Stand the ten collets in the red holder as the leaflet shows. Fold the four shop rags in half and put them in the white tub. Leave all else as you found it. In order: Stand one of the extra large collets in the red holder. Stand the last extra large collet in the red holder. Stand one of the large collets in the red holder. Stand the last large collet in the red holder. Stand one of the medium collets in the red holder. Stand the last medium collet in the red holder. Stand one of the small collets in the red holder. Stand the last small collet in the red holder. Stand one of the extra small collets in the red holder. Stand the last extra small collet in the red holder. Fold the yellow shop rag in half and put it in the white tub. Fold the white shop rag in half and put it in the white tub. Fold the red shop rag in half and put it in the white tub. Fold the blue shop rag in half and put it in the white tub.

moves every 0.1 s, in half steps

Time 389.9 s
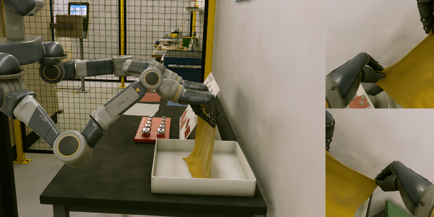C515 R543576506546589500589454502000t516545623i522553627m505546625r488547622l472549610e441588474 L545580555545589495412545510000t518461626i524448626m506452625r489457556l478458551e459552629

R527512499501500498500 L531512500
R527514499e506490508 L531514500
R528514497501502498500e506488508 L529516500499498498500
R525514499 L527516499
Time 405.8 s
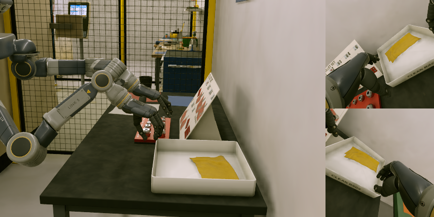C515 R494591515521598499598479495022t515528624i521565626m504565625r488565621l473568609e404594485 L496591566521598499402521505096t515512623i521394624m504394625r488393621l472396602e426556638

B496502500
B499505500
B497511500
B494517500
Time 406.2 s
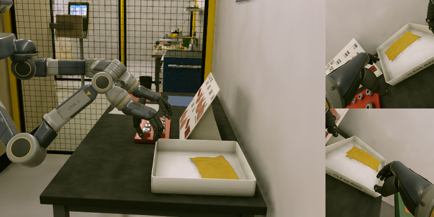C515 R494593516520598499598480495022t515528624i521565626m504565625r488565621l473568609e402594487 L497593567520598500402520505096t515512623i521394624m504394625r488393621l472396602e425556641

B491523500
B488529500
B487534500
B486538500
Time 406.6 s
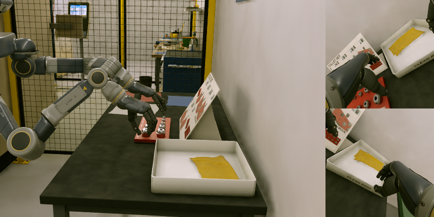C515 R489592529521598499598479495022t515528624i521565626m504565625r488565621l473568609e398594500 L491592580521598499402521505096t515512623i521394624m504394625r488393621l472396602e421556654

B485543500
B483547500
B481551500
B479555500
